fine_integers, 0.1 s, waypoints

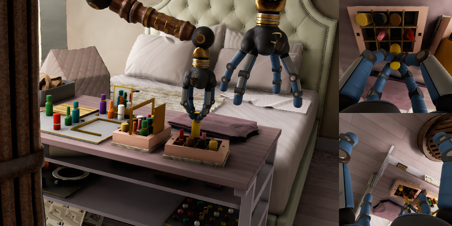R 414 -502 326, 0 0 -100, 0 100 0, 195, tips 0 -110 179, 109 0 179, 0 109 179, -109 0 179. L 639 -151 148, 0 0 -100, -93 36 0, 17, tips 0 17 178, 19 0 179, 1 -19 178, -18 0 179. Base. Camera -594 -1002 553, 76 60 -26, 64 -77 6
41386,-50227,32570,-9,-31395,-31,19540,0,-10963,17891,10938,2,17899,0,10942,17898,-10939,2,17899,63938,-15054,14795,-17777,25892,-30,1672,0,1722,17818,1861,1,17875,57,-1910,17804,-1758,19,17876,0,0,0

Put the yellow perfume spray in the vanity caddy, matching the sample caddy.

41353,-50126,32625,-6,-31404,-11,19540,0,-10955,17894,10935,2,17900,0,10935,17900,-10935,2,17900,63938,-15054,12795,-17792,25853,-99,213,0,265,16984,-415,-14,16553,50,159,16632,516,20,16554,8,-23,-6
